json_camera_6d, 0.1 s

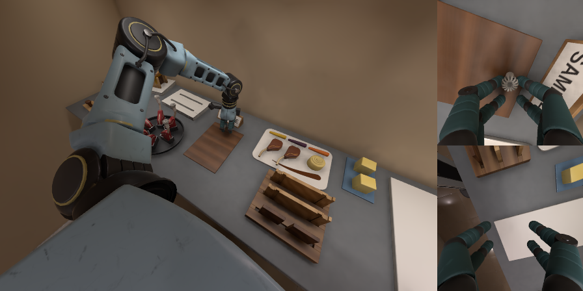R 440 208 230, 0 62 79, 76 -51 40, 59, tips 19 -38 131, 19 38 131, -19 37 131, -19 -37 131. L 44 -85 707, 0 62 79, 27 -76 59, 17, tips 19 17 131, 19 -16 131, -19 -15 131, -19 19 131. Base. Head 41 52. Camera 529, 0 -62 -79
{"right": {"position": [0.440, 0.208, 0.230], "rotation": [-0.653, -0.597, 0.466, 0.757, -0.513, 0.405], "gripper": 0.059, "thumb": [0.019, -0.038, 0.131], "index": [0.019, 0.038, 0.131], "middle": [-0.019, 0.037, 0.131], "ring": [-0.019, -0.037, 0.131]}, "left": {"position": [0.044, -0.085, 0.707], "rotation": [-0.962, -0.211, 0.170, 0.271, -0.757, 0.595], "gripper": 0.017, "thumb": [0.019, 0.017, 0.131], "index": [0.019, -0.016, 0.131], "middle": [-0.019, -0.015, 0.131], "ring": [-0.019, 0.019, 0.131]}, "base": [0.000, 0.000, 0.000], "head": [0.720, 0.901]}

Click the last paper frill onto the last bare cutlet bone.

{"right": {"position": [0.441, 0.208, 0.230], "rotation": [-0.653, -0.597, 0.466, 0.757, -0.513, 0.405], "gripper": 0.060, "thumb": [0.019, -0.038, 0.131], "index": [0.019, 0.038, 0.131], "middle": [-0.019, 0.038, 0.131], "ring": [-0.019, -0.038, 0.131]}, "left": {"position": [0.044, -0.085, 0.707], "rotation": [-0.962, -0.212, 0.170, 0.272, -0.757, 0.594], "gripper": 0.009, "thumb": [0.019, 0.013, 0.131], "index": [0.019, -0.011, 0.131], "middle": [-0.019, -0.010, 0.131], "ring": [-0.019, 0.015, 0.131]}, "base": [0.000, 0.000, 0.000], "head": [0.719, 0.901]}
